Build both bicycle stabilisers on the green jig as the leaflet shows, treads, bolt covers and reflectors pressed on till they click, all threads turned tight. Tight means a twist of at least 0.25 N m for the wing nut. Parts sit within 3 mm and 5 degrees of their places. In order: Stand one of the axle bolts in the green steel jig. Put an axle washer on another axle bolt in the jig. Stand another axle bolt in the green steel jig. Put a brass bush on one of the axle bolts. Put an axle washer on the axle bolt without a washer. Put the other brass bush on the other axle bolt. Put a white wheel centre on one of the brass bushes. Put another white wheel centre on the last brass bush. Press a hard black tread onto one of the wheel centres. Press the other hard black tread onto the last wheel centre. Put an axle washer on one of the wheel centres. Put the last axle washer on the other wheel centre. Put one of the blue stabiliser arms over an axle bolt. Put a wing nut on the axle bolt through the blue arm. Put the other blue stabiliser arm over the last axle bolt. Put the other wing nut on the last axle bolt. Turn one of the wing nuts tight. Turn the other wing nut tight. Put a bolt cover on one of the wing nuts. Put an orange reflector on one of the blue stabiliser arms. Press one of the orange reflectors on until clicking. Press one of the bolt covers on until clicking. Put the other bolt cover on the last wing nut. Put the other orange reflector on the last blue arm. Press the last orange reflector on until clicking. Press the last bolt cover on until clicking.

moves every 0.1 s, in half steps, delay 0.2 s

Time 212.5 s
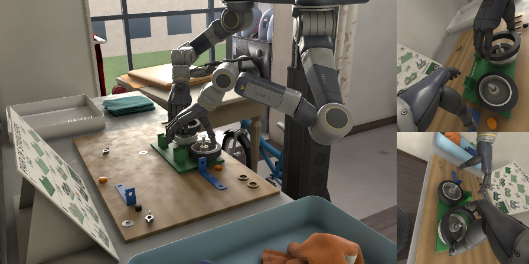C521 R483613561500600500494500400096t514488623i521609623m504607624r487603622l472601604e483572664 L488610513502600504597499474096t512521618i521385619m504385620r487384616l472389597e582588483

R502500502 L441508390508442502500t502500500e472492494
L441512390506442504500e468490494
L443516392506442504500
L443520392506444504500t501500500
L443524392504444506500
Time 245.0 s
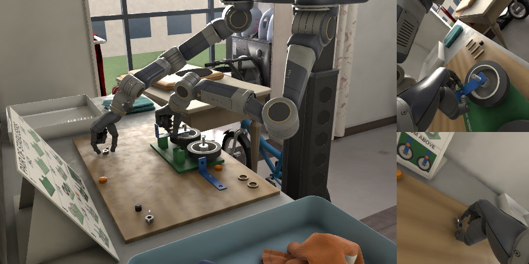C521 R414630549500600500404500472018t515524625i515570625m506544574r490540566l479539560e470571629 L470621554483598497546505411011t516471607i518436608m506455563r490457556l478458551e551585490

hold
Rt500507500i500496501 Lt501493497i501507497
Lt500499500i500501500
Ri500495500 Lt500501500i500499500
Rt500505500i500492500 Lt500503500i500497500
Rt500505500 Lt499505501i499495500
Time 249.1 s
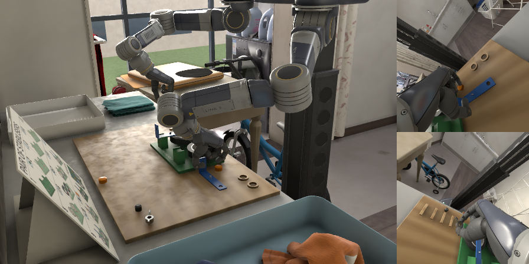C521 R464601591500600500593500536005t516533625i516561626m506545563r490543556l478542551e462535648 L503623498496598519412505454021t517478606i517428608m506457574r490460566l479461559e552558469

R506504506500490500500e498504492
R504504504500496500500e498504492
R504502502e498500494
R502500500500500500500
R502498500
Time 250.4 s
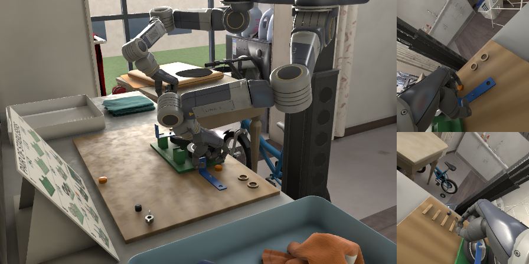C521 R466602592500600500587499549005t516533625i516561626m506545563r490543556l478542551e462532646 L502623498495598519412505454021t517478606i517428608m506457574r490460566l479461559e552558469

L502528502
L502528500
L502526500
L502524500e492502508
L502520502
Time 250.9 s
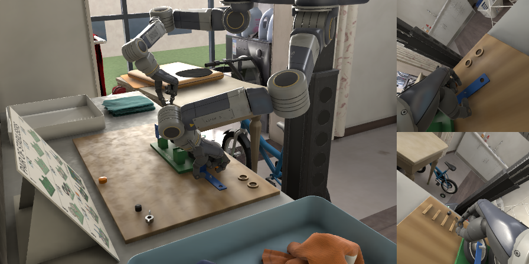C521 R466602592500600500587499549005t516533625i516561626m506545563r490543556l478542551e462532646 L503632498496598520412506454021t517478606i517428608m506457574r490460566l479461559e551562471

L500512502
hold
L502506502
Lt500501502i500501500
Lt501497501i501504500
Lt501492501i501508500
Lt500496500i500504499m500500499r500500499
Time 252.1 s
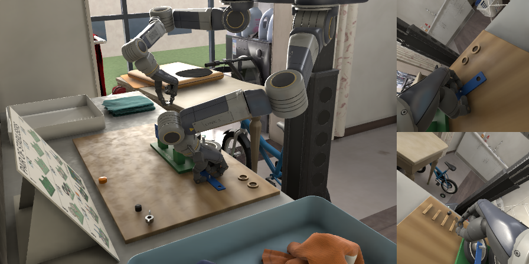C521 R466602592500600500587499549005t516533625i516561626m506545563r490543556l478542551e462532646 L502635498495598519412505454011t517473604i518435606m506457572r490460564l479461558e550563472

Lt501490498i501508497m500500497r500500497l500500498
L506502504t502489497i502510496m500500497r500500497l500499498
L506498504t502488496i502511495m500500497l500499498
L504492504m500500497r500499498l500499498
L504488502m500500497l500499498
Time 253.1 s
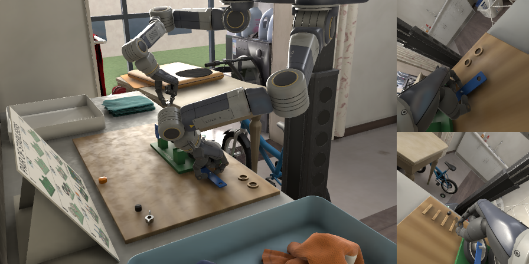C521 R466602592500600500587499549005t516533625i516561626m506545563r490543556l478542551e462532646 L502631498496598520412505454011t518471606i518435607m506456564r491459557l478459552e551562472

L502474502t500491496i501508496
L502474502t500490495i501509495
L500474502500498500500t500489494i501510495
L496468508500486500500t501488494i502511495e504488492
L492464518500472500500t501487494i502512495e512490490
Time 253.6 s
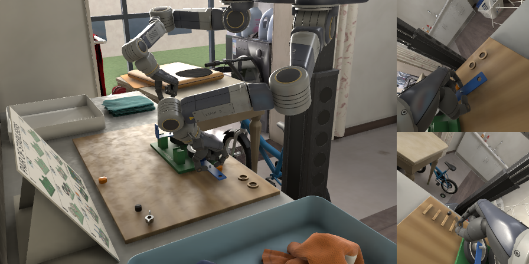C521 R466602592500600500587499549005t517533625i516561626m506545563r490543556l478542551e462532646 L502625498496598520412505453011t517471606i518435607m506455562r490457556l478458551e552559470

L486464528498454500500e522502492
L480464538498438502500e532510492
L478468542498432502500e538514492
L476472542498430500500e538516494
L476476542500430500500e538518498
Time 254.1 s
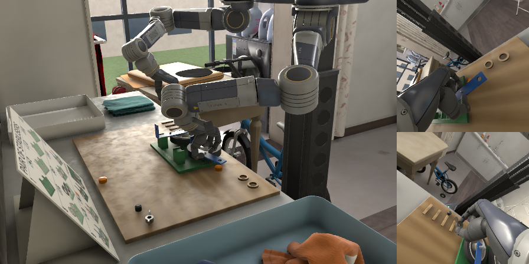C521 R466602592500600500587499549005t518533625i516561626m506545563r490543556l478542551e462532646 L499616504489598516432504427011t517471607i517435608m506455562r490457556l478458550e557559468

L476480542500430500500e538518500
L476484544498430500500e534516500
L476486544498432500500e528514500
L476490542498434500500e520510500
Rt500516495 L476494540498436500500e512506500
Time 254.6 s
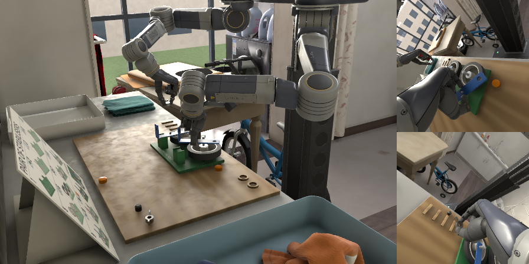C521 R466602592500600500587499549005t518533625i516561626m506545563r490543556l478542551e462532646 L491610515483598504491502400011t517471607i517435608m506455562r490457556l478458550e567563467

L482500530500450500500e506506502
L490504520500468500500e502506502
L496508512500480500500e500506502
L498508508500490500500
L500506504500496502500
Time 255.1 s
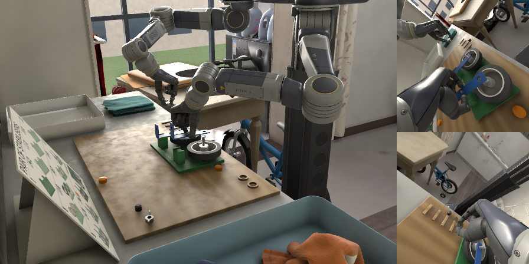C521 R466602593500600500587499549005t516533625i516561626m506545563r490543556l478542551e462532646 L485610523484598494540501408011t517471607i517435608m506455562r490457556l478458550e570565467

hold
hold
L502500500
hold
hold
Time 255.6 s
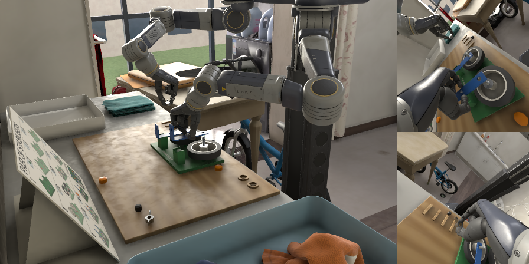C521 R466602592500600500587499549005t516533625i516561626m506545563r490543556l478542551e462532646 L485611524483598494545502411011t517471607i517435608m506455562r490457556l478458550e571566467

hold
L502500500498502498500
L502504500496504496500
L502506500
L502506502
hold
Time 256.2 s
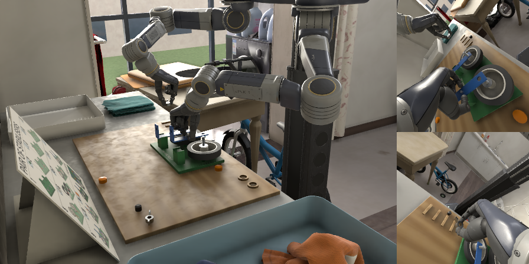C521 R466602592500600500587499549005t516533625i516561626m506545563r490543556l478542551e462532646 L485613524485599492543499410011t517471607i517435608m506455562r490457556l478458550e569566467

hold
hold
hold
Lt500487494
hold
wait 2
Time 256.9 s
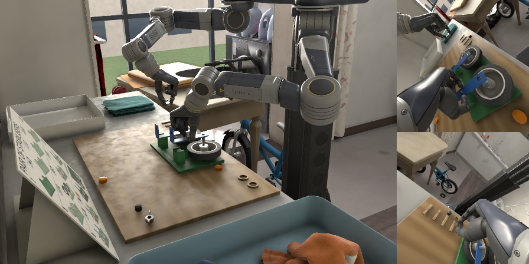C521 R466602592500600500587499549005t516533625i516561626m506545563r490543556l478542551e462532646 L485613524485599492543499410011t517471607i517435608m506455562r490457556l478458550e569566467

hold
L502500500502498502500
L504500502502496502500
L504500502
L502502500
L502504500
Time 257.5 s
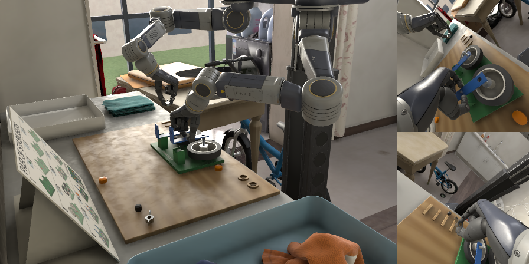C521 R466602592500600500587499549005t516533625i516561626m506545563r490543556l478542551e462532646 L485613524484599493545501410011t516471607i517435608m506455562r490457556l478458550e570567468

L502508502
L502518502
L502528502
L502530500
L502524500
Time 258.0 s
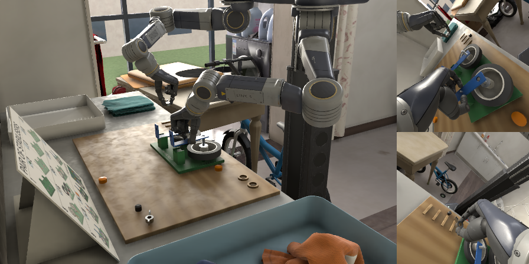C521 R466602592500600500587499549005t516533625i516561626m506545563r490543556l478542551e462532646 L485616524485599493545501411011t516471607i517435608m506455562r490457556l478458550e571568468

L502514500
hold
hold
R514498480 Lt500490495i502510495
R526498454 L502498500t500496499i501503499
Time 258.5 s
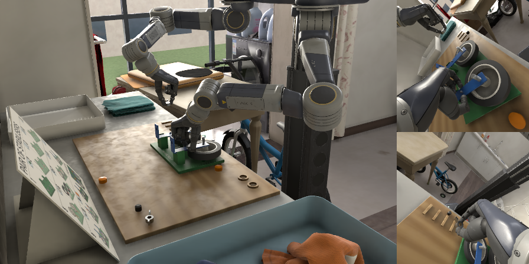C521 R466602592500600500587500549005t516533625i516561626m506545563r490543556l478542551e462532646 L485621524484599493545501411011t516471607i517435608m506455562r490457556l478458550e572571470

R541500426e488510434 L502496500t500501500i500499500
R553504408e489512416 L502494500t500502500i500498500e496492496
R555508402e493518410 L502478500t499504501i499496500e496484494
R551514410498498500500e499520412 L500458498t500506500i499494500m500501503r500501502l500501501e494480492
R540518434e504518434 L496440480500494500500m500501506r501503503l501502505e496474486
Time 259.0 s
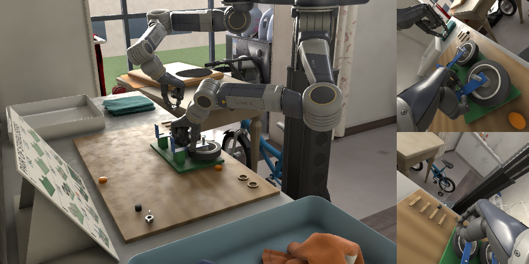C521 R474602578500600501587499549005t516533625i516561626m506545563r490543556l478542551e460535634 L485621524485599493545501411012t516471607i518435608m506455562r490457556l478458550e571570469

R526518460e504514458 L488432454502484498500r500502506l500501504e500466482
R514516482 L477446420504472494500m500500506r500501504l501502504e506468484
R506512494 L469466394504464494500m500500506l500501504e510476488
R502506500 L465488380504462494500r500500502l501501504e508486492
R500502500 L465504378504460494500r500500502l500499503e500492496
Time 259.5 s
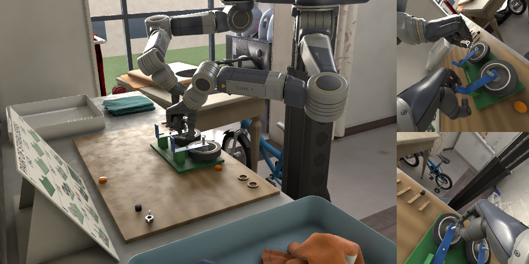C521 R483607561500600500587499550005t516533625i516561626m506545563r490543556l478542551e460539618 L481606510488599493558501418020t516477607i517429608m506456570r490460561l478461555e573562465

R500500502 L465514378504460494500m500500501r500500502l501500502e494496500
L467520378504460496500r500500502e486498502
L467528380506462496500r500500502e478498502
L467534382506462496500r500500502
L467538386504462496500m500500501
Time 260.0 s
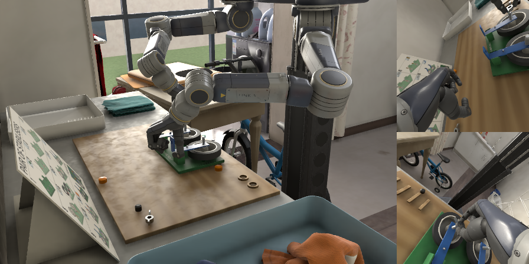C521 R483608561500600500587500550005t516533625i516561626m506545563r490543556l478542551e460539618 L472609476496600495584501446020t516477607i517429608m506456574r490460564l479461559e571560465

L471540396504466498500
L479538422502474500500
L486530450500482500500
L492520474500490500500
L498512490
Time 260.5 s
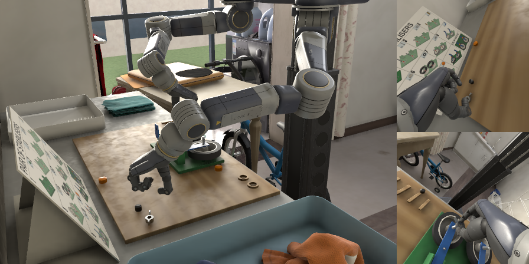C521 R483608561500600500587500550005t516533625i516561626m506545563r490543556l478542551e460539618 L465620449500600500596500473020t516477607i517429608m506456574r490460566l479461560e560561467

L500506498498498500500
L500502502
hold
hold
L502498502
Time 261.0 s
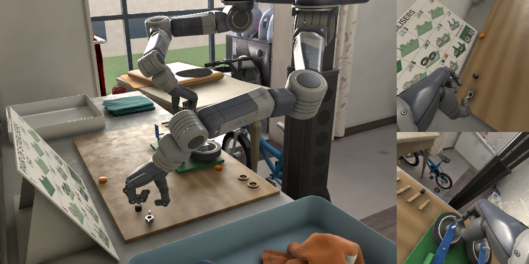C521 R483608561500600500587500550005t516533625i516561626m506545563r490543556l478542551e460539618 L464622446500600500597500476020t516477607i517429608m506456574r490460566l479461560e559562468

hold
hold
hold
L500498504
R500500504
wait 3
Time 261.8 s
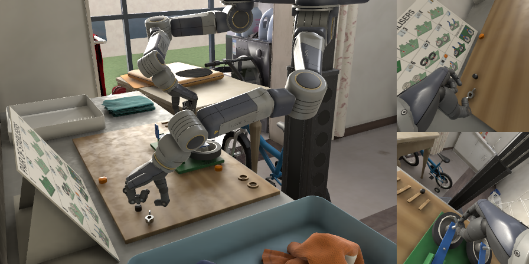C521 R483608561500600500587500550005t516533625i516561626m506545563r490543556l478542551e460539618 L464622446500600500597500476020t516477607i517429608m506456574r490460566l479461560e559562468

Lt501500501i500499502
Lt501505508i498492510
Lt501517516i498480516
Lt501528515i499473513
Lt499528509i500478506
Lt499519502i501486500
Lt498509499
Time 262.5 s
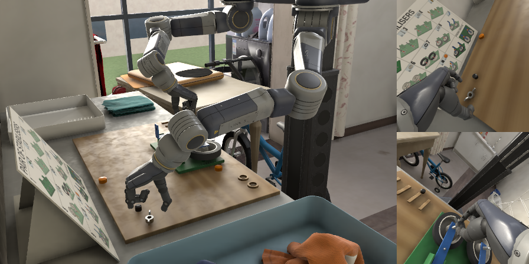C521 R483608561500600500587500550005t516533625i516561626m506545563r490543556l478542551e460539618 L464622446500600500597500476053t518498623i515404625m506456574r490460566l479461560e559562468

Lt498503499
hold
Lt499492501i500508501
R502500502498500498500 L502500504t500484501i500511501
R500502500498500496500 L502502504t500484501i500512501
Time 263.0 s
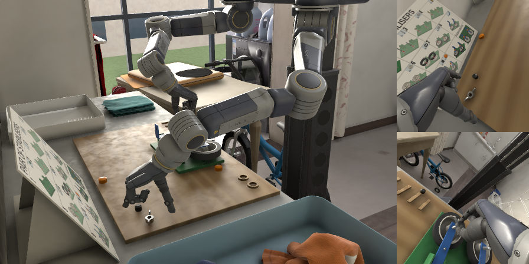C521 R483608561500600500587500550005t516533625i516561626m506545563r490543556l478542551e460539618 L464622446500600500597500476071t515512623i515395624m506456574r490460566l479461560e559562468

R500504502 L502502502t500488500i500513500
R502506502 L502502502t500487500i500514500
R502508502t503516495 L502502504t500486500i500513500
R500512502 L502502504t500487500i500513500
R500516502 L500502502t500490500i500511500
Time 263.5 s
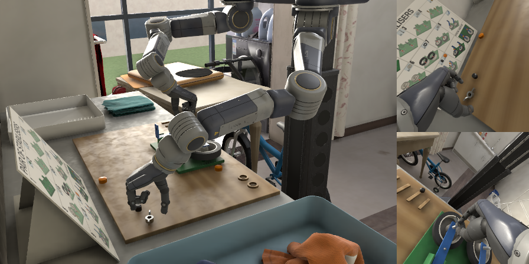C521 R483609561502600499587498550005t516533625i516561626m506545563r490543556l478542551e460540618 L464623447500600500597500476038t515490624i515417625m506456574r490460566l479461560e559562468

R502520504 L500502502t500499500i500503500m500500499
R502520504 L502502502t501492498i501510498m500500497r500500498l500499498
R500514502 L502502502t500498500i500502500m500501500r500500501l500499500
L502502502t500494499i500507499m500501500r500500499l500500499
Rt501516495 Lt499501501i499498501m500500502r500500501l500500501
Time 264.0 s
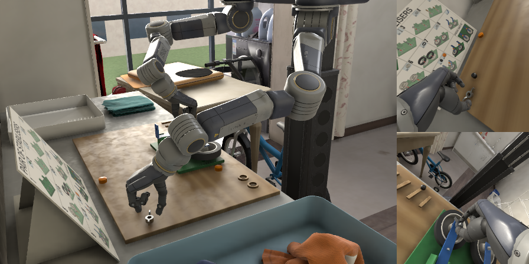C521 R483615561502600499587498550005t517533625i516561626m506545563r490543556l478542551e461544617 L464625446500600500597500476017t516476624i516432624m506456573r490460565l479461558e558563469

R502500504 L502502504t500495499i500505499m500499500
Lt500502501i500498501m500499501r500500501
L500502504
hold
L502502504
